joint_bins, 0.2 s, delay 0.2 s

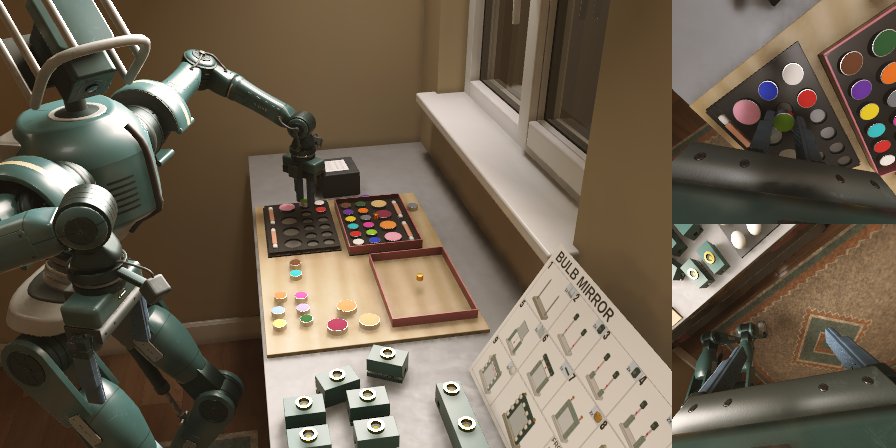R joints 26 100 -5 111 -74 106 -159, 321 -451 319, 0 0 -100, 0 -100 0, 110. L joints 53 99 -79 104 -91 64 -110, 295 533 67, -1 0 -100, 90 -44 -1, 28. Torso joints 371. Base. Camera 754 -1054 878, -20 86 -48, 98 21 -3

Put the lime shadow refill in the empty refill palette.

128 128 128 128 128 128 128 255 127 128 127 128 127 127 128 57 128 128 128 128
